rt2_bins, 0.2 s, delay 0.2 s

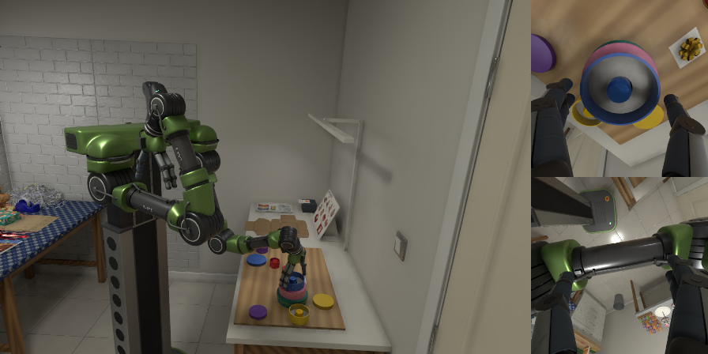R 271 -206 1459, 0 0 -100, 100 0 0, 126, tips 0 -75 146, 12 74 147, -12 74 147. L 526 327 924, -3 -1 -100, 25 97 -1, 126, tips 0 73 146, 12 -72 147, -12 -71 147. Base. Camera 1042 -834 1742, -49 83 -27, 85 52 4

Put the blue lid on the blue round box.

0 128 128 128 128 128 128 0 128 128 128 128 128 128 128 128 128 100 144 136 128 127 158 0 128 128 128 128 128 128 128 128 128 128 128 128
